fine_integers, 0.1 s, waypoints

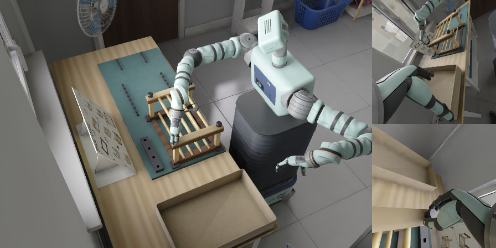R 622 78 202, 0 -1 -100, 64 77 -1, 21, tips 13 22 105, 18 55 105, 4 55 105. L 299 464 281, 0 0 -100, -76 64 0, 81, tips 13 10 103, 18 -89 104, 3 -90 105. Base. Camera 1021 989 1489, -28 -58 -76, -91 42 1
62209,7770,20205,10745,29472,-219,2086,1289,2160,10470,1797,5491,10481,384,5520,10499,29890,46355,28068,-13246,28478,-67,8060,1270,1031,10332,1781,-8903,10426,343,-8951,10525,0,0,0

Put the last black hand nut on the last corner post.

62137,7786,20080,16230,26885,-155,608,1343,3464,10118,1696,4999,10384,392,4895,10258,29896,46334,28088,-13340,28407,-45,8060,1270,1031,10332,1782,-8903,10426,343,-8952,10525,58,9,1
